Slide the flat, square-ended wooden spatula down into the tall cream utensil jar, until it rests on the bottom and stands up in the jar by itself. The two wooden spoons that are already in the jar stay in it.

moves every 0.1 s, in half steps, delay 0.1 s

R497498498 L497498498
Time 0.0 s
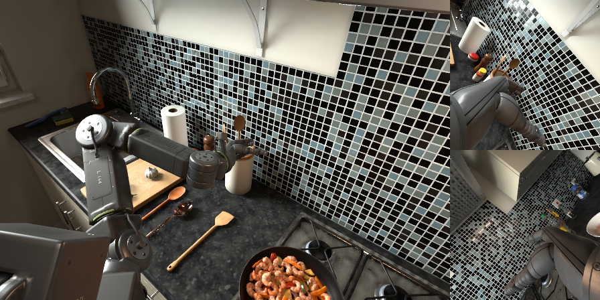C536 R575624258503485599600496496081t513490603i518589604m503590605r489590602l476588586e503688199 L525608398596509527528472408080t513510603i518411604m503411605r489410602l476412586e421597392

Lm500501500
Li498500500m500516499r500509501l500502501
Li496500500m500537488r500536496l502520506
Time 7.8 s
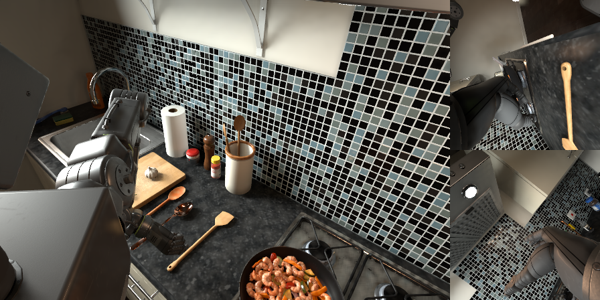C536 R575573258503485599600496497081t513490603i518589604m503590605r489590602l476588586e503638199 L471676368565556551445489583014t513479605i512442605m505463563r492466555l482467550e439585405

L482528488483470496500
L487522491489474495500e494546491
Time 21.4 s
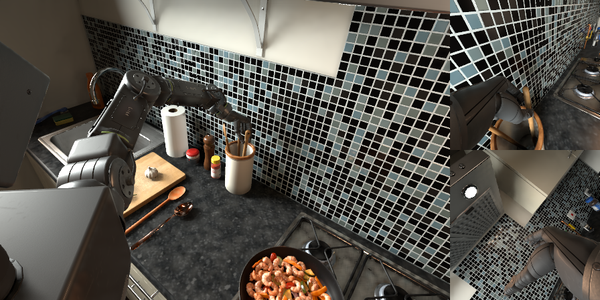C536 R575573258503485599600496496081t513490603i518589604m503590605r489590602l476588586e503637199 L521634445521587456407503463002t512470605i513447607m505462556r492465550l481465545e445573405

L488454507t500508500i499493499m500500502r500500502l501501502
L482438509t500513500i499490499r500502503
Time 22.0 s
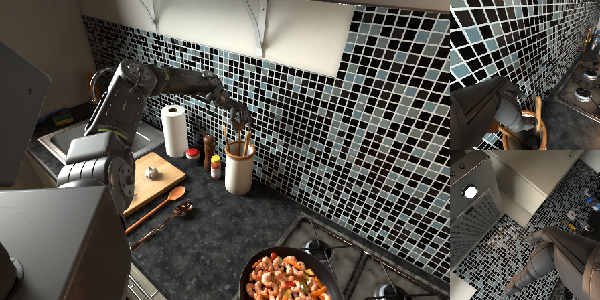C536 R575573258503485599600496496081t513490603i518589604m503590605r489590602l476588586e503637199 L518621448521587456407503463027t512487605i512432606m505462558r492467553l482466547e443565403

L432420457r500500501l500500501
L429432445m500501503r500500501
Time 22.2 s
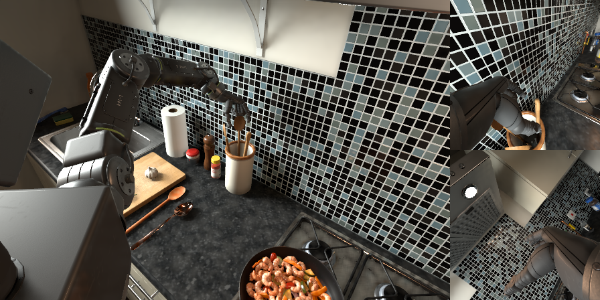C536 R576573258503485599600496497081t513490603i518589604m503590605r489590602l476588586e503637199 L513614446521587456407504463038t512495605i513425605m505463559r492466554l482466548e439557401

L434450441
L439464440l500501501
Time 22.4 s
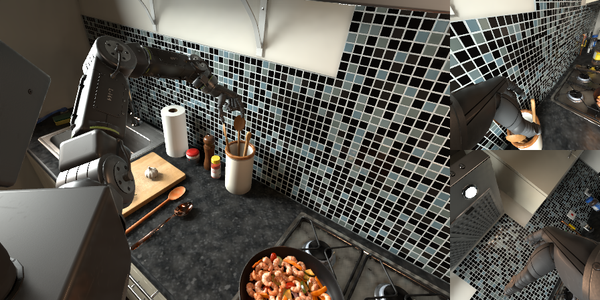C536 R575573258503485599600496497081t513490603i518589604m503590605r489590602l476588586e503637199 L507608442521587456407504463040t512497605i513425605m505464562r492466555l482466549e433550397

L449476447
L457482452e456474468
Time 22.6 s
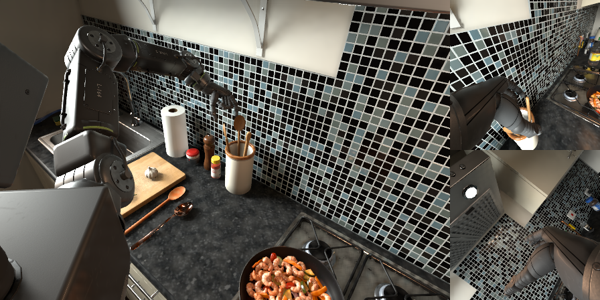C536 R575573257503485599600496497081t513490603i518589604m503590605r489590602l476588586e503637199 L502604437521587456407504463040t512497605i513425605m505464562r492466555l482466549e428545393

L470488463
hold
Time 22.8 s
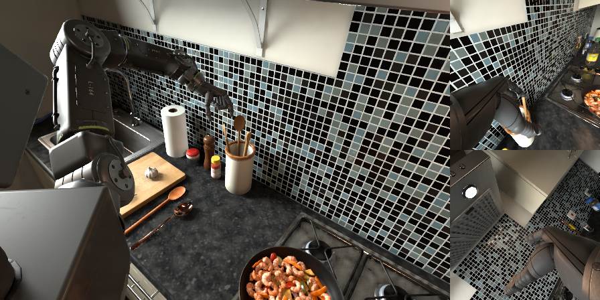C536 R575573258503485599600496497081t513490603i518589604m503590605r489590602l476588586e503637199 L498603433521587456407504463040t512497605i513425605m505464562r492466555l482467550e424542390

hold
hold
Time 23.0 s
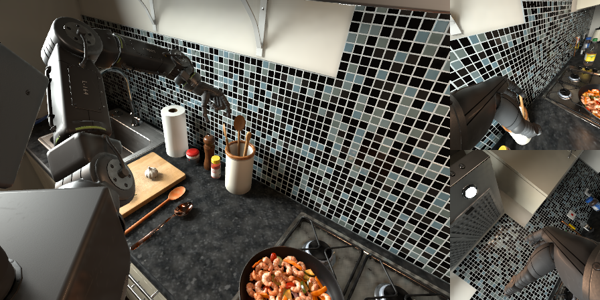C536 R575573258503485599600496497081t513490603i518589604m503590605r489590602l476588586e503637199 L496602431521587456407504463040t512497605i513425605m505464562r492466555l482467550e421541388

hold
hold
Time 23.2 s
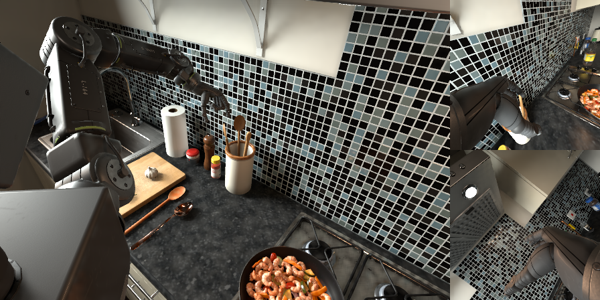C536 R575573258503485599600496496081t513490603i518589604m503590605r489590602l476588586e503637199 L496602430521587456407504463040t512497605i513425605m505464562r492466555l482467550e421541388

hold
hold
